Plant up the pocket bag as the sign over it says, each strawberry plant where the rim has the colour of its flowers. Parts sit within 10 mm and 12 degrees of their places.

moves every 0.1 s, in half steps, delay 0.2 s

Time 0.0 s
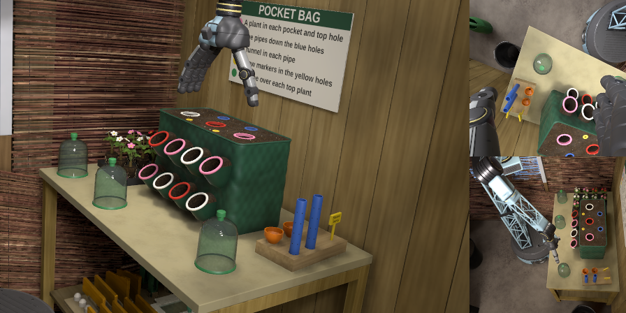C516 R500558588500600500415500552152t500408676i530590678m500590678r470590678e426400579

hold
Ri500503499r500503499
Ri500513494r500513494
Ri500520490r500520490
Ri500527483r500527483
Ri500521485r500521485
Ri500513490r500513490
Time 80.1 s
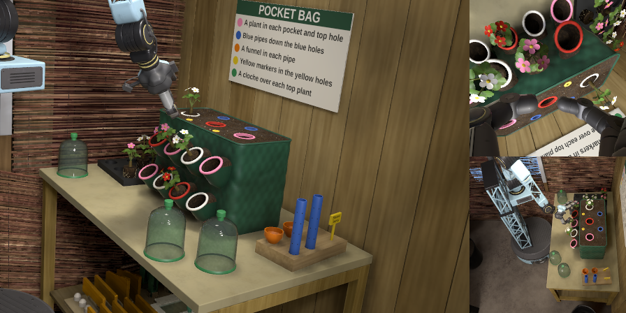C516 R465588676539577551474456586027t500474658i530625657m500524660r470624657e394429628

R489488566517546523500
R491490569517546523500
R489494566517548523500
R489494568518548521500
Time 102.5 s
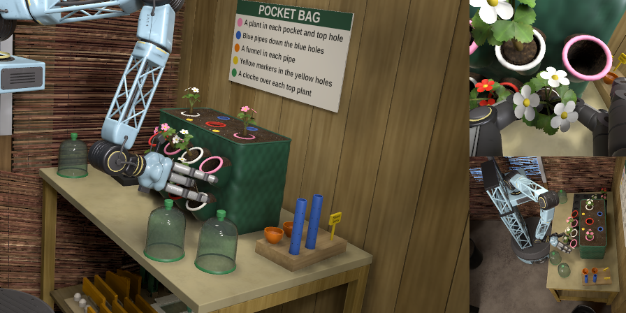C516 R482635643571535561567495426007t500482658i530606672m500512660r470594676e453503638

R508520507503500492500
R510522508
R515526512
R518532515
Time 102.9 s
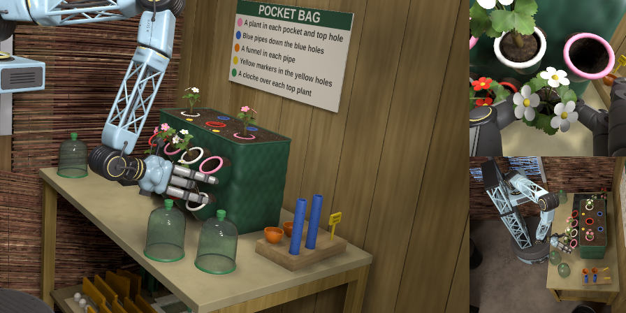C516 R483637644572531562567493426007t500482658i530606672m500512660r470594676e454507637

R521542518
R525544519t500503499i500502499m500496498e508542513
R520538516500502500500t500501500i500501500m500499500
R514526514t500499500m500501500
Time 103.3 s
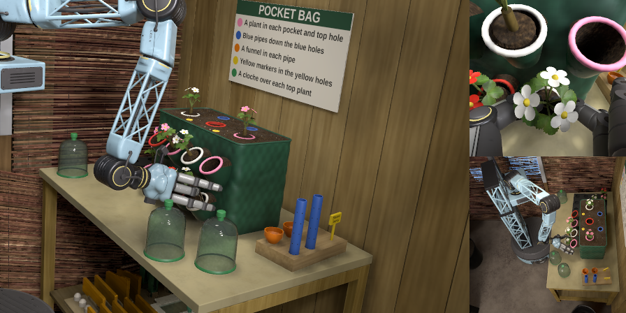C516 R486643646572531562567493426007t500482658i530606672m500512660r470594676e456513637

R506514506
hold
Rt500498500m500501500
Rt500496500i500502499m500504500r500502499
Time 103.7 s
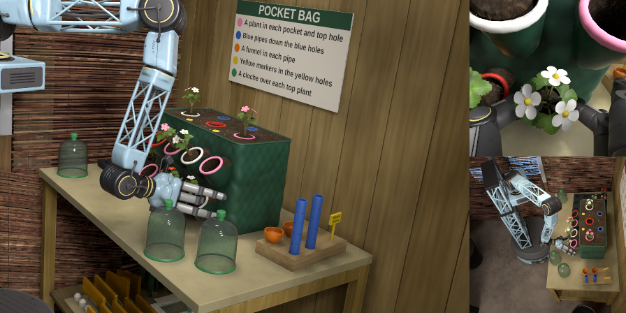C516 R490650649573530562566493425009t500481658i530606672m500514660r470594676e457519639

Rt500492500i500507495m500509500r500511495
Ri500512491m500509500r500516491
Rt500496500i500513490m500506500r500520488
Rt500499500i500511491r500518488
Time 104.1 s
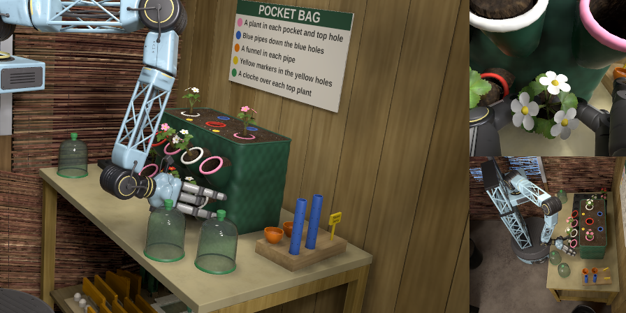C516 R490650649573531562566493425017t500477658i530607671m500518660r470598675e457519639

Ri500508493r500513490
Rr500508494
R498500499i500503497
R497502497
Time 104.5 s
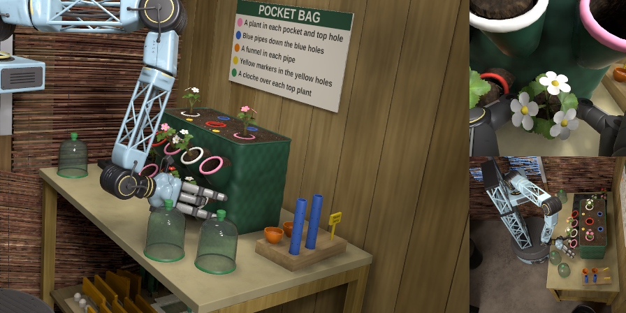C516 R490650649573531562566493425027t500474658i530621660m500524660r470620661e457519639

R488508492
R477516486
R460520482
R447522483r500500499
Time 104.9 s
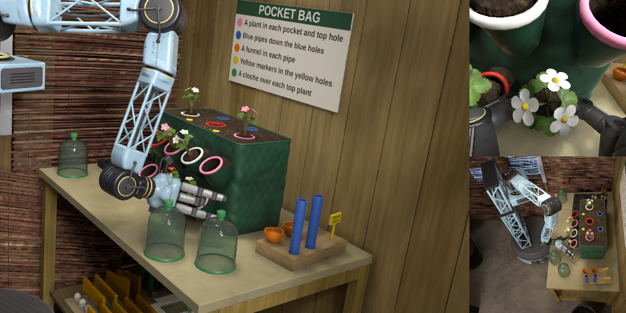C516 R489651649573531562566493425027t500474658i530624657m500524660r470624657e457520638

R443514488
R444506497501502503500r500502498
R444504514500506511500
R444508531502510520500e501488526
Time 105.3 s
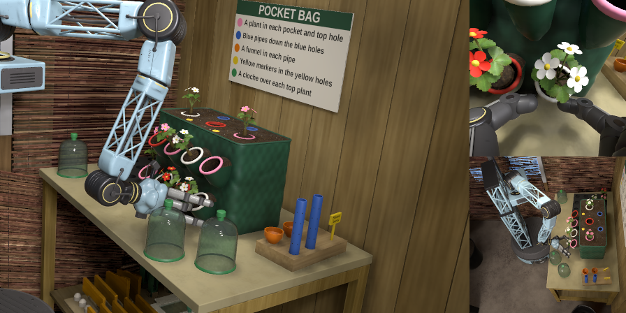C516 R480654646573531561566493425027t500474658i530624657m500524660r470621660e457525635

R445510548500518530500
R443510559498524537500
R445504561494528540500
R446502564492528540500
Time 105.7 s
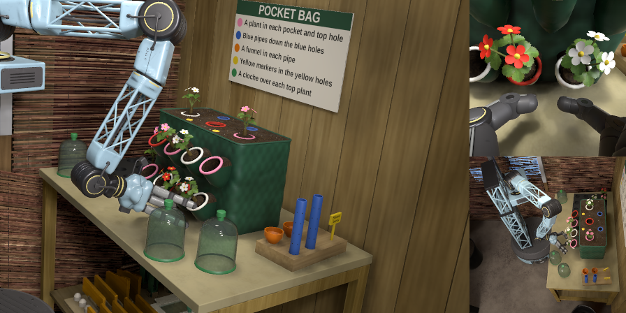C516 R469656651573539556560501420027t500474658i530624657m500524660r470623659e457523639

R449500567491530537500
R451496572491532533500e483430591
R458490576488534528500
R464486578486532521500
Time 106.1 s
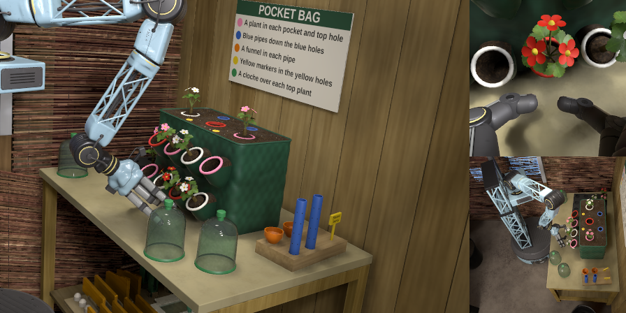C516 R458657663569560539541512409027t500474658i530624657m500524660r470623658e456510650

R475478578485532514500
R483468579487530508500
R485460586489528502500
R478456592488526498500
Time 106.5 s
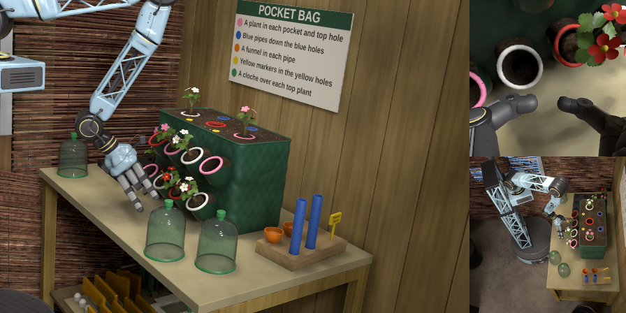C516 R450655678566573518517509402027t500474658i530624657m500524660r470623658e450498671

R471452600489526494500
R465452606492524493500
R460454609494520492500
R457456610495518490500
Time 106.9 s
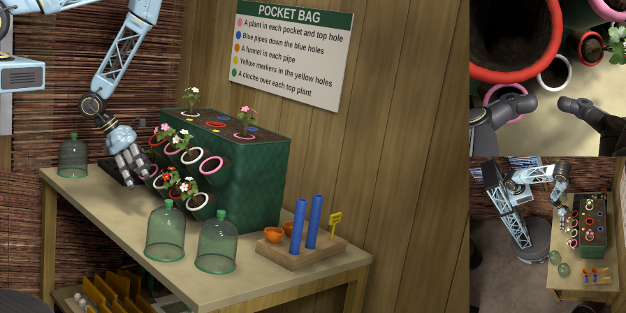C516 R446646696567574499498501400027t500474658i530624657m500524660r470623658e439487694

R456460614496518488500
R457464616496518488500
R460470615496518488500
R468480616498518487500
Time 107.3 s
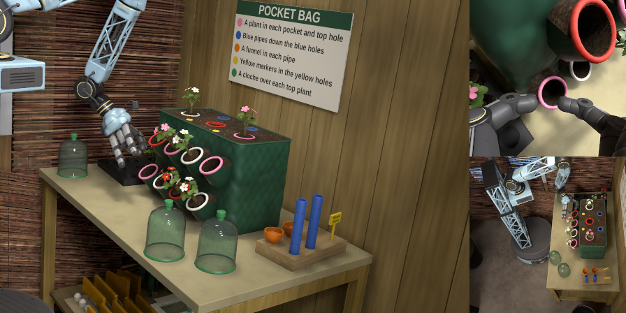C516 R438637718571569487484499401027t500474658i530624657m500524660r470623658e425480714

R479494614498516487500
R495508600498514487500
R504516578500512489500e482548545
R509516552501508492500e494540528
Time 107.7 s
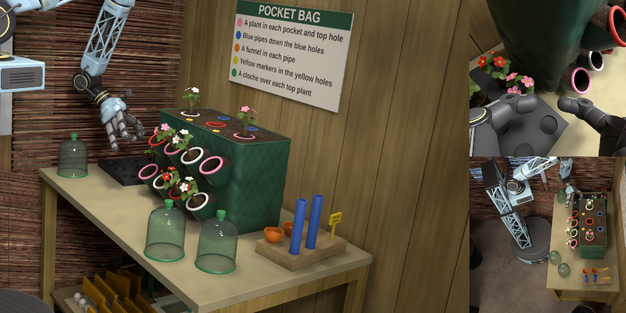C516 R431633741575562477472498404027t500474658i530624657m500524660r470623658e413482729

R509512529502504494500
R507506511
hold
hold
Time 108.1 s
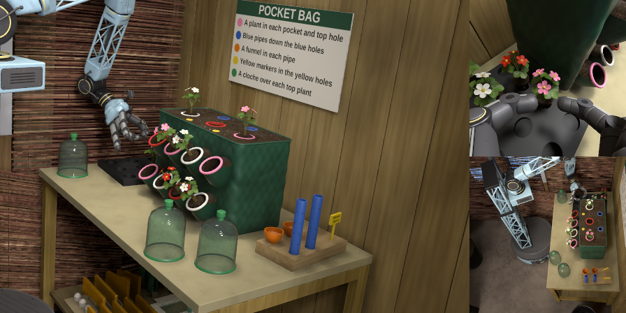C516 R433636753576558471465500406027t500474658i530624657m500524660r470623658e410490736

hold
R497516501
R499538502
R502564501
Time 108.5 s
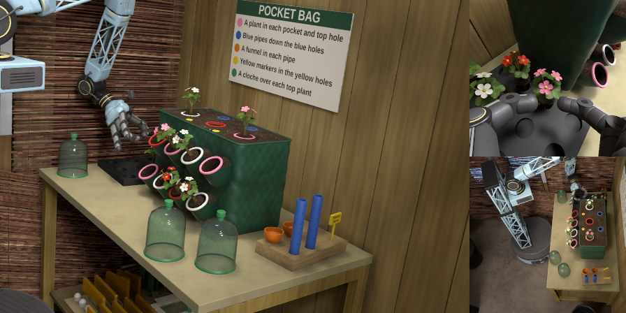C516 R433636754577558472465500406027t500474658i530624657m500524660r470623658e410491736

R508580496
R523574489
R539558484t500502500m500498500r500501499
R548532483i500500501m500498499
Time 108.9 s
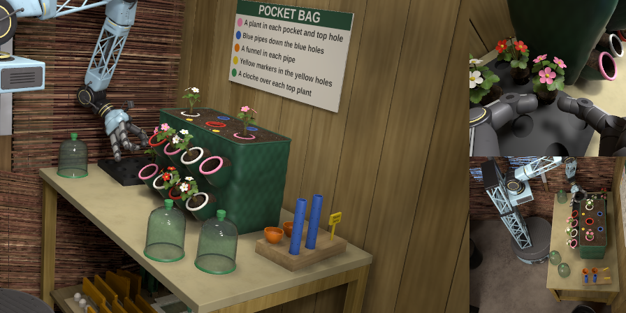C516 R433647754577557472465500406027t500474658i530624657m500524660r470623658e411501740

R546516482t500503499i500497503m500496498r500498502
R539504486t500502500i500500501m500498500r500502498
R529502489t500499500m500500501
R517500495t500501500i500498502m500498500r500501499
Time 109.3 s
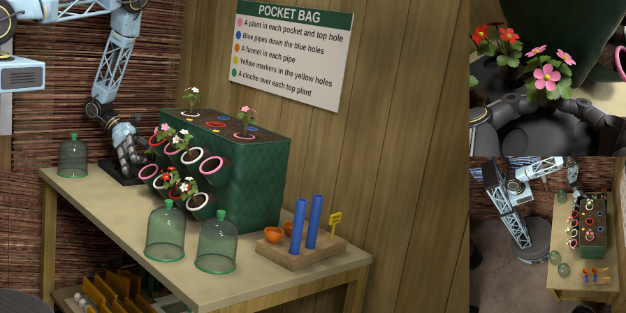C516 R442656750577557472465500406023t500475658i530624657m500522659r470622660e415508739

Rt500502500i500500499m500498500r500503497
Rt500501500i500501499r500503497
Rt500503499i500499500m500496499r500500499
Rt500502500i500504497m500498501r500504497
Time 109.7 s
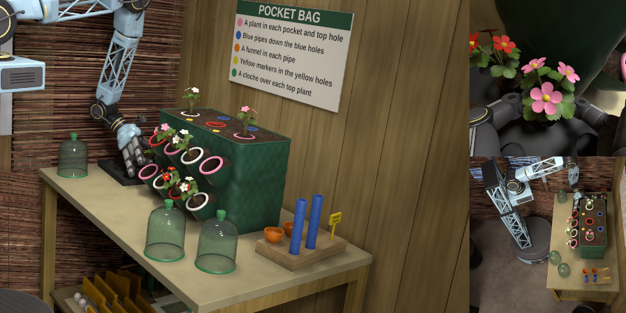C516 R446656749577558472465500406020t500476658i530622659m500520659r470621660e417507737

Rt500504500m500496501
Rt500504501m500496501
Rt500504500m500495500
Rt500504500m500495500
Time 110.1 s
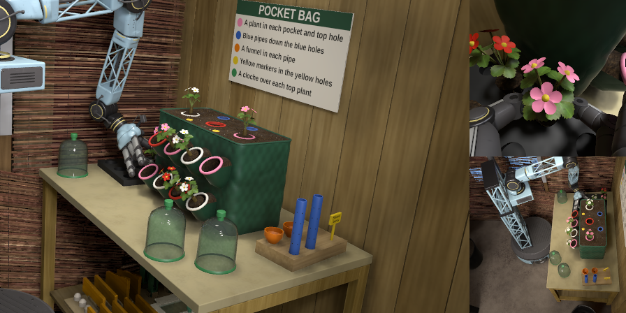C516 R446656749577558472465500406014t500479657i530621660m500517660r470621660e417507737

Rt500500499m500499499
Rt500501498i500499500m500496497r500500499
Rt500502498i500495504m500494496r500495504
Ri500492507m500495497r500492507
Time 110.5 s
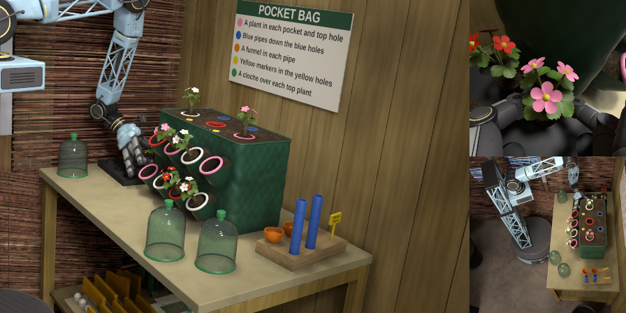C516 R446656749577558472465500406008t500482658i530623659m500514661r470623659e417507737

Rt500503499i500493505m500495498r500493506
Ri500495504r500494504
Ri500495503
R501496498t500503499i500494504m500495498r500498501
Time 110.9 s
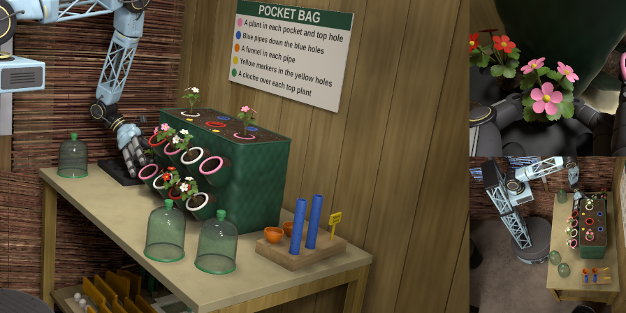C516 R446656749577558472465500406008t500482657i530613667m500513659r470614666e417507737

R500484500
R500466500t500504499i500495503m500494497r500503498e502470488
R497438497e498446480
R496416492500498500500e495424473
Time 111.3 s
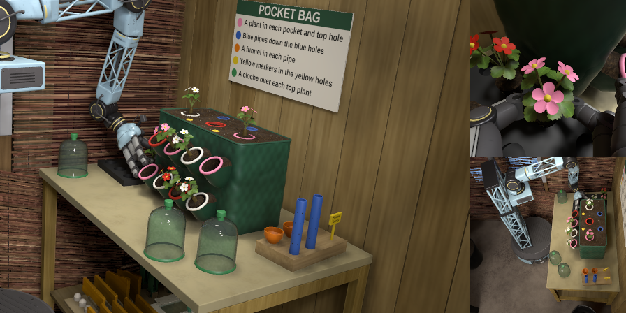C516 R446655749577558472465500406007t500482657i530607671m500513660r470604673e417506737

R494390487501496498500i500497501e485398465
R493374483501496498500e477384456
R492368480501496498500i500497502e472378448
R495370479501496496500i500495502e467380442
